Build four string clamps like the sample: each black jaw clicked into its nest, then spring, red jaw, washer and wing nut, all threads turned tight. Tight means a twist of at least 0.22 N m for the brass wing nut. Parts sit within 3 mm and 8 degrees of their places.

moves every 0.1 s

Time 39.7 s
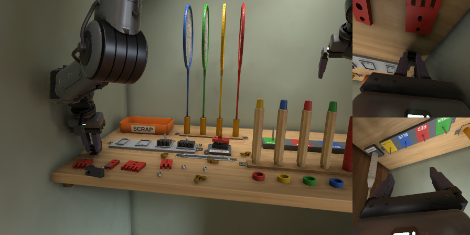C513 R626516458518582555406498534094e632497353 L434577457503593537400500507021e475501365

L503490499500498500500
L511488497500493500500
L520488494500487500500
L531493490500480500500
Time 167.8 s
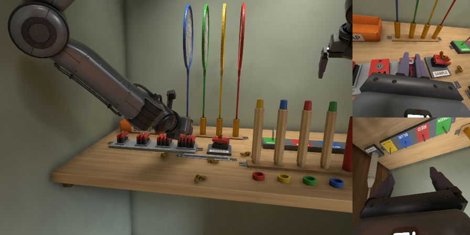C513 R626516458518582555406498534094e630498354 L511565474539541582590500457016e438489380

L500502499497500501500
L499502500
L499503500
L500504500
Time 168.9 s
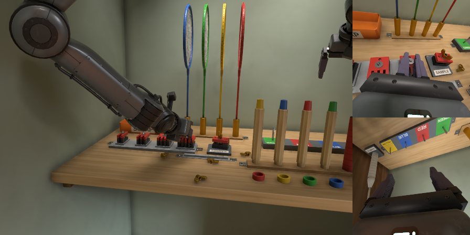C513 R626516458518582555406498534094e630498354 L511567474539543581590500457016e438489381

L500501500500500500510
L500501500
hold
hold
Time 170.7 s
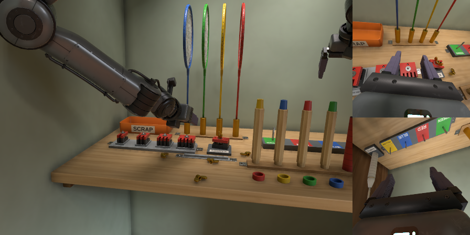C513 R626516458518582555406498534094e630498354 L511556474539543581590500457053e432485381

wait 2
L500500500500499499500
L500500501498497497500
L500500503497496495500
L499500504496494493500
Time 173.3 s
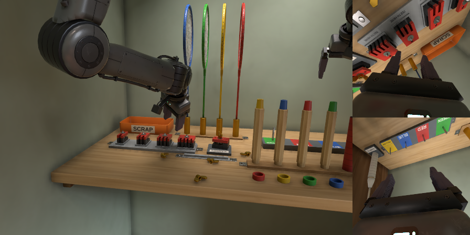C513 R626516458518582555406498534094e630498354 L498560478492581558430454554053e457498371

L494504487492461478500e516504495
L495505486492461480500e515504495
L495504485493462481500e514504495
L495503484493463483500e514503494
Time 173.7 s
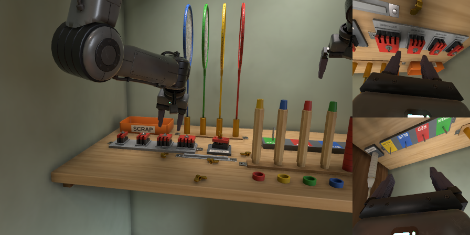C513 R626516458518582555406498534094e630498354 L496561472490590543401486505053e464500369

L496503483492463485500e514502496
L498502484493464486500e513502497
L499502484493466488500e512502496
L498502483492468489500e511501496
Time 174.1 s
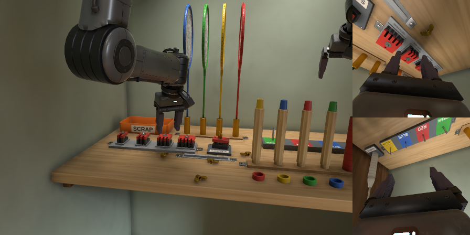C513 R626516458518582555406498534094e630498354 L494563465491596526412505452053e470501366

L499501484493469491500e511501496
L500501485493471492500e510501497
L502501485493474493500
L500500486494477495500
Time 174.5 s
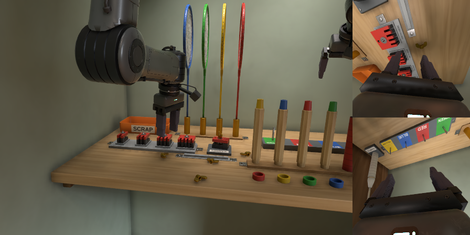C513 R626516458518582555406498534094e630498354 L494563458495599512443507418053e475501365

L501500488495479496500
L501500490495482496500
L502500491495485497500
L501499492496487498500e502500498
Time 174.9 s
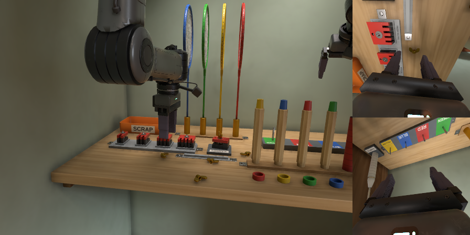C513 R626516458518582555406498534094e630498354 L495563453499600503468503405053e478501364

L500499495497490499500e502500497
L500500496498494499500
L501500498499497499500
hold
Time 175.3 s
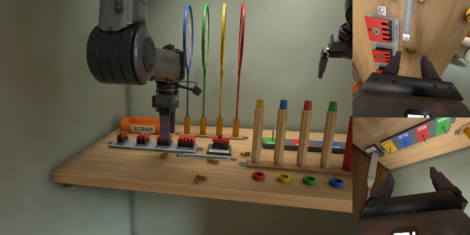C513 R626516458518582555406498534094e630498354 L495563451500600500479500402053e479501363

hold
L499502500
L499509500
L500517500500501501500
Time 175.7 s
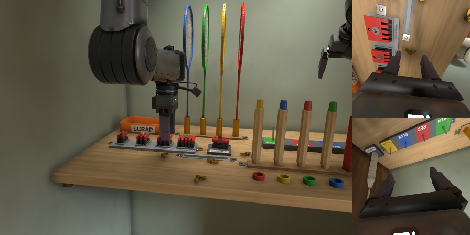C513 R626516458518582555406498534094e630498354 L495564451500600500479500402053e480501363

L500520500
L500517500
L500510500
L500503500
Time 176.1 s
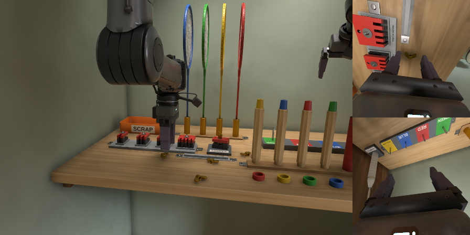C513 R626516458518582555406498534094e630498354 L495571451500600500478500402053e483502364

hold
hold
L500503500
L500507500
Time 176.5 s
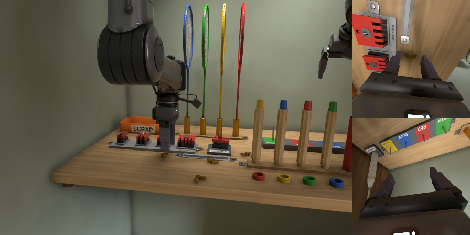C513 R626516458518582555406498534094e630498354 L495573451499600500478500402053e483502364

L500512500
L500515501
L500515500500501499500
L499513500
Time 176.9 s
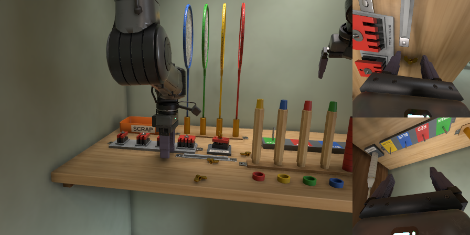C513 R626516458518582555406498534094e630498354 L495579451500600500478500403053e486502364

L500509500
L500505500
L500502500
L499501500500500501460
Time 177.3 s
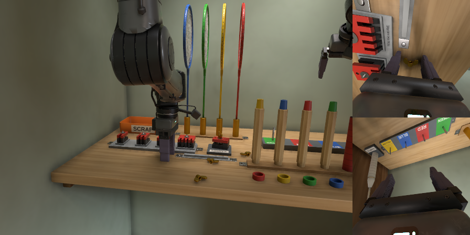C513 R626516458518582555406498534094e630498354 L495581451500600500477500403053e487502365

L500500500500500501460
L500500500500500500460
hold
L500500500500500500462
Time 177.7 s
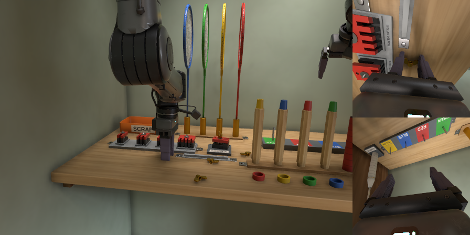C513 R626516458518582555406498534094e630498354 L495581451500600500477500403037e487502365

hold
hold
Le496500498
Le492500498
Le490500498
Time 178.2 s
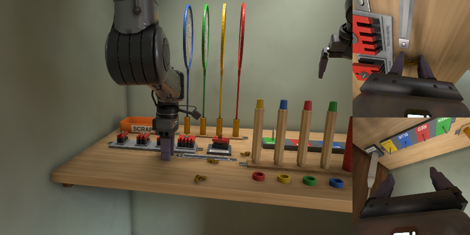C513 R626516458518582555406498534094e630498354 L495581451499600500477500403037e485502365

Le490500499
Le491499499
L500496500
L500490500
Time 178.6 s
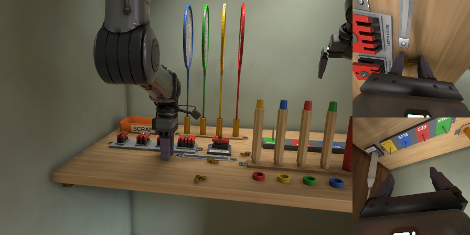C513 R626516458518582555406498534094e631498354 L494581451499600500477500403037e481501365

L500483501502499499500
L498477503506498498500
L496477507513494495500e508496475
L494481511522490492500e520492465
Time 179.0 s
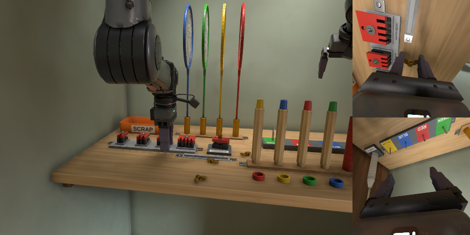C513 R626516458518582555406498534094e630498354 L494571453503599511482511402037e483500358

L489487515530487490500e534488462
L484492519535483487500e521487465
L480494521535480483500e492491473
L475492522532479478500e486495486
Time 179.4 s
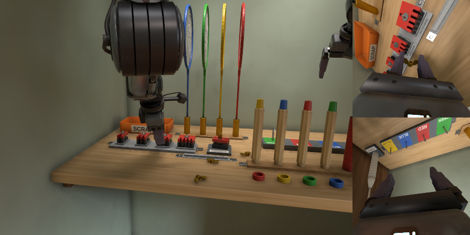C513 R626516458518582554406498534094e630498354 L487567461512581558513556418037e489496344

L472492524529479472500e494500501
L472493525525479468500e497505514
L469492525522481465500
L465492524519483462500
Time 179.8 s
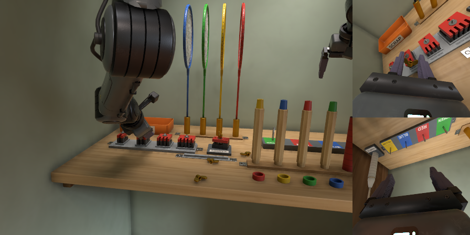C513 R626516458518582555406498534094e631498354 L476564470518549585557565451037e486498349

L464492524516487460500
L465492524515490459500
L468495522513493463500
L473499517510496470500
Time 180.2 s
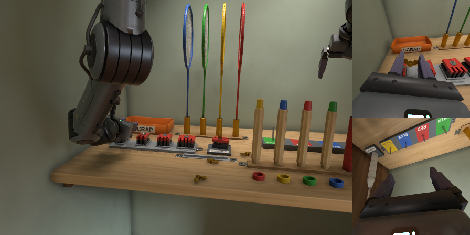C513 R626516458518582555406498534094e631498354 L459560481520510597596520478037e476501367

L481501511506497479500
L490503506503499488500
L497504502501500495500
hold
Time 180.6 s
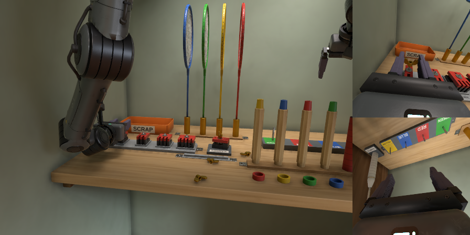C513 R626516458518582555406498534094e631498354 L453561485519499598598500481037e467501377

hold
hold
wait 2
L500501499
L500502499
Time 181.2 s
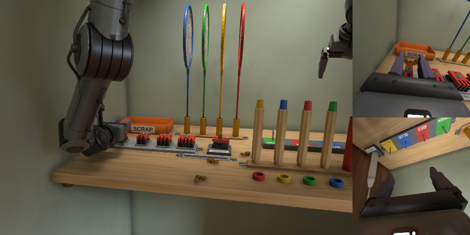C513 R626516458518582555406498534094e631498354 L453562485519500598598500481037e467501377

L500504500
L500505501
L500505500
L500504500
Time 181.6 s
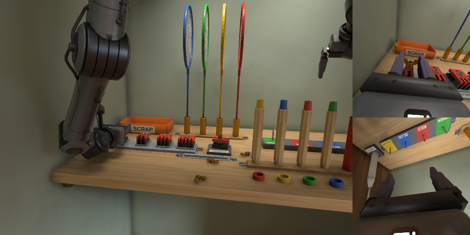C513 R626516458518582555406498534094e631498354 L453564485519500598598500481037e466500379

L500502500
hold
hold
L500501500500499500510
L500501500500499500509
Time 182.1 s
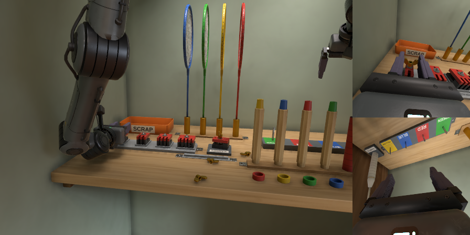C513 R626516458518582555406498534094e631498354 L453564485518499598598500482037e465500380

hold
hold
hold
hold
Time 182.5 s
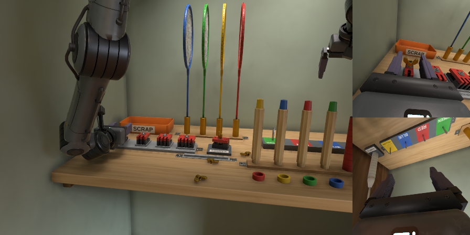C513 R626516458518582555406498534094e631498354 L453564485518500598598500482046e465500380

L500497500
L500491500
L500482500
L501472500
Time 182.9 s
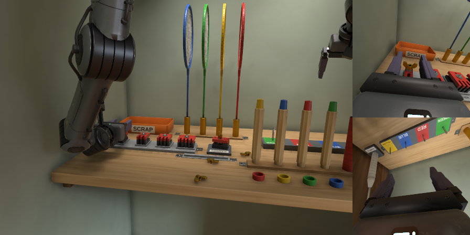C513 R626516458518582555406498534094e631498354 L453560485518500598598500482046e469501376

L500467499
L500465499
L500468500
L500477500
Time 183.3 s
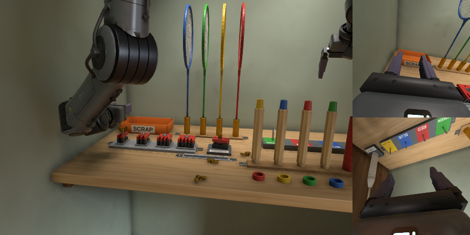C513 R626516458518582555406498534094e631498354 L454545485518500598598500482046e479502368

L500486500
hold
hold
hold
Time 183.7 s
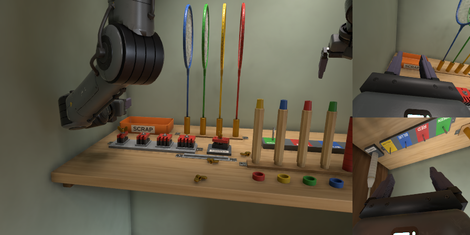C513 R626516458518582555406498534094e631498354 L453542484518500598598500482046e481502367

hold
hold
L501501503499501502500
L504504507498501506500
L508507512496502511500
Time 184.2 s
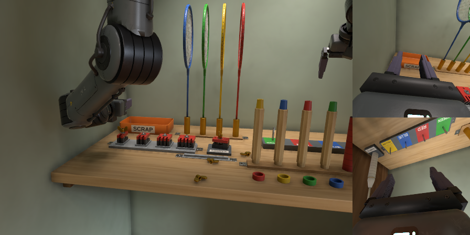C513 R626516458518582555406498534094e631498354 L454542486519502598598504481046e481502367

L513510516494503515500e504501508
L515513520493503520500
L517515523493505524500
L518516524491506527500
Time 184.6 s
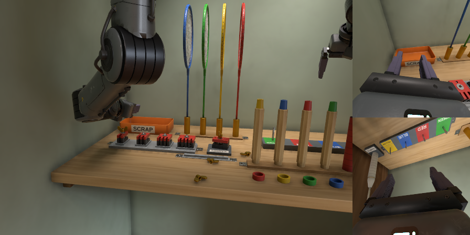C513 R626516458518582555406498534094e631498354 L460547493521515597593526475046e481502371

L520516524490508530500e504501512
L522515524489510532500e505501515
L521515523488512534500e503500515
L519513519486514535500e502499515
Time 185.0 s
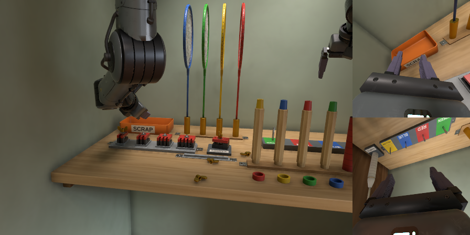C513 R626516458518582555406498534094e630498354 L470555505521543588562564454046e482502377

L515510514485515534500e501499515
L510507509484514532500e500499514
L502504502482513529500e499499513
L495501495480511525500e498499513
